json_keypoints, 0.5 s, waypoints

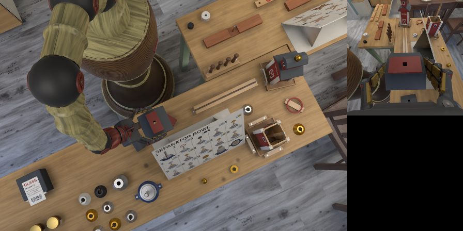R 281 -331 285, 55 45 -71, 63 -77 0, 107. Base. Camera 385 -429 1511, -3 12 -99, 97 24 0
{"arm": {"points": [214.9, -385.2, 369.4, 240.2, -281.9, 284.9, 320.9, -380.4, 284.6]}, "base": [0.0, 0.0, 0.000]}

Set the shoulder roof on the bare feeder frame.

{"arm": {"points": [400.3, -322.3, 424.1, 430.6, -222.3, 340.8, 504.5, -314.0, 340.9]}, "base": [0.1, 0.1, 0.000]}
